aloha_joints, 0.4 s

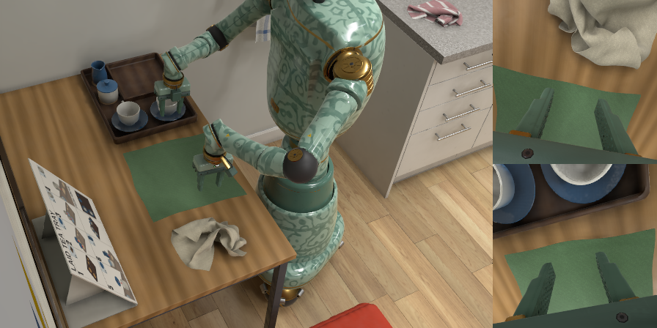R joints 34 26 -38 104 86 -135 0, 447 -186 893, 9 0 -100, -100 -3 -9, 50. L joints 76 40 -97 106 91 -88 8, 440 173 893, 10 0 -100, 99 3 10, 50. Torso joints 384. Base. Camera 892 1309 2301, -31 -61 -73, -92 39 6
[1.333, 0.704, -1.691, 1.844, 1.593, -1.535, 0.133, 0.46, 0.593, 0.450, -0.657, 1.819, 1.496, -2.348, 0.004, 0.45, 0.384, 0.000, 0.000, 0.000]

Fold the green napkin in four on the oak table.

[1.198, 0.512, -1.691, 1.528, 1.550, -1.429, 0.013, 0.46, 0.595, 0.315, -0.707, 1.496, 1.249, -2.083, -0.273, 0.45, 0.384, 0.000, 0.000, 0.000]
